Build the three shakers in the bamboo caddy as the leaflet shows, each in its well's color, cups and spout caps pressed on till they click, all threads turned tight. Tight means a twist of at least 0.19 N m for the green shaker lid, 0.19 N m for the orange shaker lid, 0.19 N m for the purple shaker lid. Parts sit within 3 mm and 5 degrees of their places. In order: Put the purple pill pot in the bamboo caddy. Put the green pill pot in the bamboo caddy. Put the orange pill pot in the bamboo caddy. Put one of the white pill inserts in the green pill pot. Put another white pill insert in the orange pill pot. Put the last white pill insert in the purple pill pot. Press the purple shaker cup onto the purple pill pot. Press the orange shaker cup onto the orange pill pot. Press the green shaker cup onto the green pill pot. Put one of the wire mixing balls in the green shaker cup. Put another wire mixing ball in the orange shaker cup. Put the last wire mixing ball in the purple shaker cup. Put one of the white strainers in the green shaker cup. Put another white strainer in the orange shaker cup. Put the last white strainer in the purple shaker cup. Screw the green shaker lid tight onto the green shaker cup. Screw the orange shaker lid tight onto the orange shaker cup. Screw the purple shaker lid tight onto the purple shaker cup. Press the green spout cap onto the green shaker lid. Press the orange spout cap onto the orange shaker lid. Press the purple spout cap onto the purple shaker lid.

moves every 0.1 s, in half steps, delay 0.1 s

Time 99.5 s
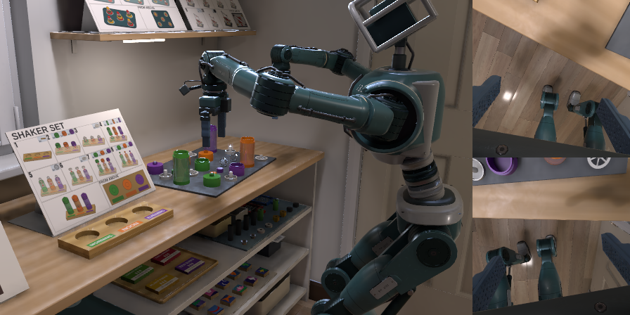C516 R541582674500600500531500595110e602538715 L487582573500600500529500596110e523538508

hold
R496496499500498500500
R490490497500494500500
R472504495500484500500
R453532491500472500500
R441558488500464500500
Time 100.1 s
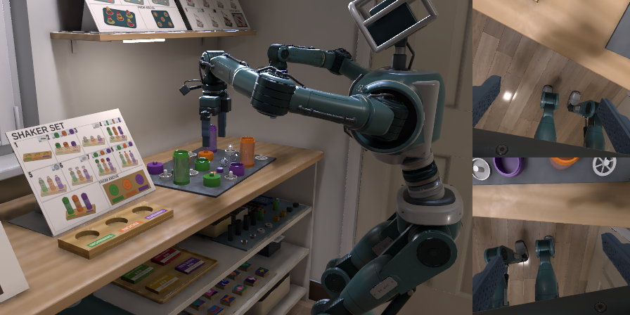C516 R535584673500600500520500598110e597539713 L487582573500600500529500596110e523538508

R437568487500462500463
R437570487502462501500
R437570487501462502500
R437572487499462502500e450526472
R435574488499460502500e449528467
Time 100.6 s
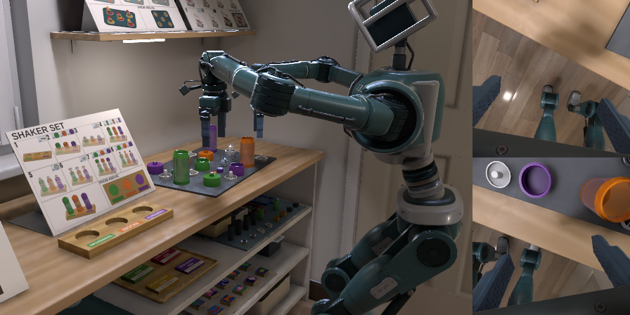C516 R518602669501600500485500599081e583546707 L487582573500600500529500596110e523538508

R435576488501462502500e446536462
R437578487500462500500e447542458
R447570490500468500500e460536464
R463554492501478502500e474528474
R478532496501488502500e486514484
